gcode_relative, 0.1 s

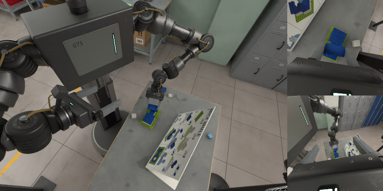R 337 -79 1329, -19 93 -31, 94 26 22, 110. L 286 202 910, 29 -37 -89, -78 -62 0, 63. Base. Camera 620 -146 1715, -45 36 -82, 60 80 3

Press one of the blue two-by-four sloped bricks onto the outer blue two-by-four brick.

T2 G91 G1 X8.6 Y-13.9 Z-5.1 A0.5 B0.5 C-2.9 S52.6
